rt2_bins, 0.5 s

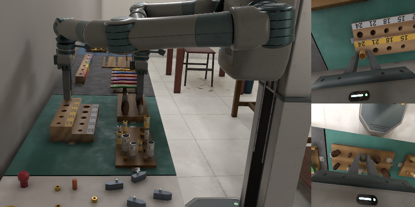R 421 -172 53, 0 0 -100, -1 100 0, 24. L 704 -108 80, 0 0 -100, -1 100 0, 35. Base. Camera 489 1169 522, -10 -93 -34, -100 8 5

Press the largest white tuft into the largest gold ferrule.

0 132 124 157 128 128 128 225 122 133 154 128 128 128 184 128 128 128
